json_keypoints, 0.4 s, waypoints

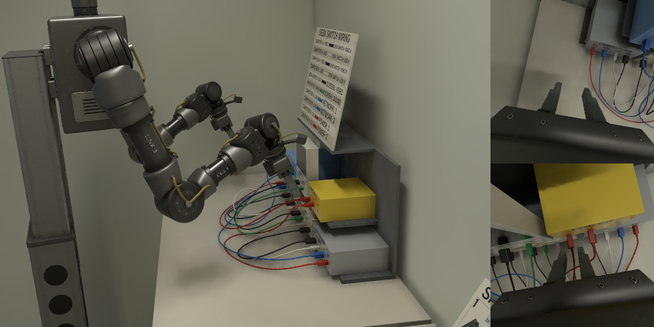R 549 -191 963, 41 -9 -91, -20 -98 0, 22. L 533 320 985, 41 -8 -91, -21 -98 0, 40. Base. Camera -5 -1502 1486, 29 91 -29, 95 -31 -5
{"right": {"points": [499.6, -180.7, 1072.1, 553.5, -170.8, 963.3, 545.0, -211.7, 963.4]}, "left": {"points": [484.0, 330.1, 1094.2, 527.1, 290.9, 985.2, 539.5, 349.4, 985.4]}, "base": [0.0, 0.0, 0.000]}

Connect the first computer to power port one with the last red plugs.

{"right": {"points": [416.4, -168.1, 1097.1, 470.3, -144.0, 988.4, 463.8, -203.4, 988.5]}, "left": {"points": [483.2, 330.1, 1094.4, 527.2, 290.7, 985.7, 539.2, 349.2, 985.8]}, "base": [-0.1, 0.0, 0.000]}
